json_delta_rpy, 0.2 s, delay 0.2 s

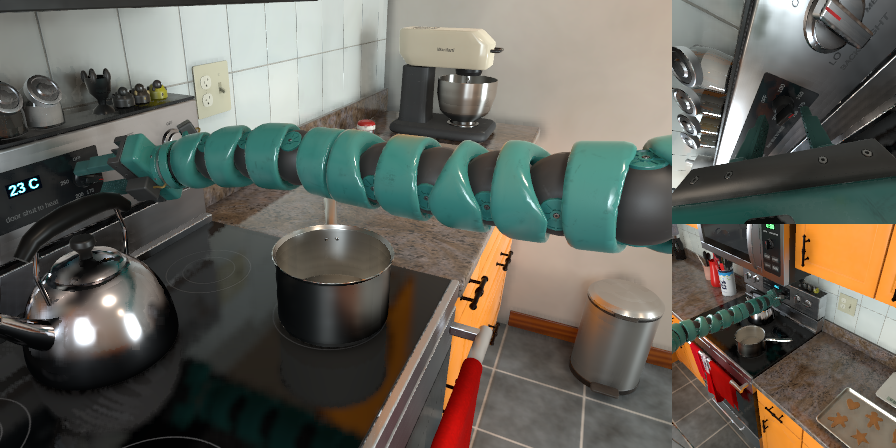R 838 -683 195, 83 -50 -23, -47 -43 -77, 46. Camera 712 107 459, -28 -86 -43, -95 31 0

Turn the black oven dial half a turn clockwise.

{"arm": {"position": {"x": 0.2, "y": 0.3, "z": -0.2}, "rotation": {"roll": -8.3, "pitch": 5.2, "yaw": 1.9}}}
